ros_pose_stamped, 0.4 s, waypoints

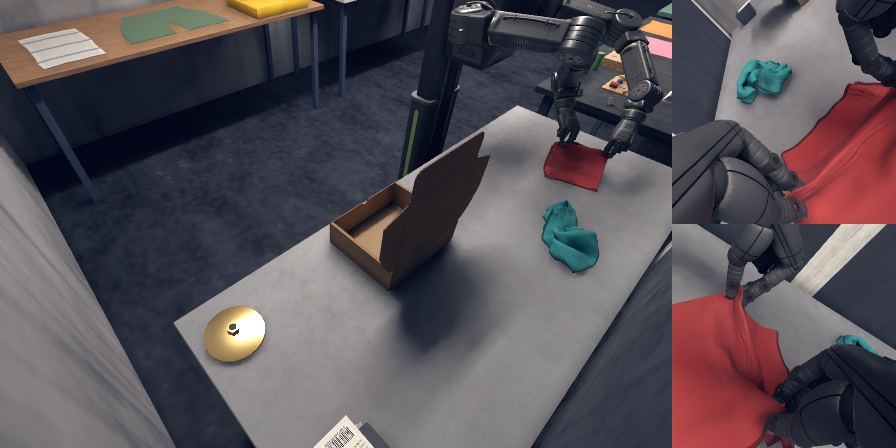R 417 17 81, 0 0 -100, 86 -50 0, 0, tips 13 37 104, 20 50 105, 5 48 105, -8 35 48, -18 34 43. L 549 58 81, 0 0 -100, -20 98 0, 0, tips 13 -29 106, 21 -41 105, 2 -41 106, -8 -36 47, -18 -35 43. Base. Camera 694 -1319 796, -51 48 -71, 68 74 1
right_pose: {position: {x: 0.4174, y: 0.0171, z: 0.0809}, orientation: {x: -0.867, y: -0.498, z: -0.002, w: 0.000}}
right_gripper: {position: 0.0000}
right_thumb: {thumb_x: 0.0133, thumb_y: 0.0369, thumb_z: 0.1045}
right_index: {index_x: 0.0197, index_y: 0.0499, index_z: 0.1051}
right_middle: {middle_x: 0.0054, middle_y: 0.0483, middle_z: 0.1054}
right_ring: {ring_x: -0.0080, ring_y: 0.0346, ring_z: 0.0481}
right_little: {little_x: -0.0180, little_y: 0.0341, little_z: 0.0432}
left_pose: {position: {x: 0.5494, y: 0.0576, z: 0.0807}, orientation: {x: -0.102, y: 0.995, z: -0.002, w: 0.002}}
left_gripper: {position: 0.0000}
left_thumb: {thumb_x: 0.0127, thumb_y: -0.0291, thumb_z: 0.1056}
left_index: {index_x: 0.0209, index_y: -0.0411, index_z: 0.1053}
left_middle: {middle_x: 0.0022, middle_y: -0.0412, middle_z: 0.1056}
left_ring: {ring_x: -0.0084, ring_y: -0.0359, ring_z: 0.0468}
left_little: {little_x: -0.0183, little_y: -0.0354, little_z: 0.0428}
base: {forward: 0.0000, left: 0.0000, turn_left: 0.000}

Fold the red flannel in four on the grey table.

right_pose: {position: {x: 0.4175, y: 0.0114, z: 0.1549}, orientation: {x: -0.828, y: -0.560, z: 0.000, w: 0.001}}
right_thumb: {thumb_x: 0.0142, thumb_y: 0.0519, thumb_z: 0.0981}
right_index: {index_x: 0.0188, index_y: 0.0442, index_z: 0.1033}
right_middle: {middle_x: 0.0052, middle_y: 0.0397, middle_z: 0.1018}
right_ring: {ring_x: -0.0085, ring_y: 0.0358, ring_z: 0.0469}
right_little: {little_x: -0.0177, little_y: 0.0341, little_z: 0.0431}
left_pose: {position: {x: 0.5369, y: 0.0751, z: 0.1545}, orientation: {x: -0.170, y: 0.985, z: 0.001, w: 0.000}}
left_thumb: {thumb_x: 0.0142, thumb_y: -0.0485, thumb_z: 0.0987}
left_index: {index_x: 0.0176, index_y: -0.0325, index_z: 0.1015}
left_middle: {middle_x: 0.0039, middle_y: -0.0333, middle_z: 0.1013}
left_ring: {ring_x: -0.0087, ring_y: -0.0354, ring_z: 0.0472}
left_little: {little_x: -0.0179, little_y: -0.0350, little_z: 0.0428}
base: {forward: 0.0000, left: -0.0002, turn_left: 0.000}
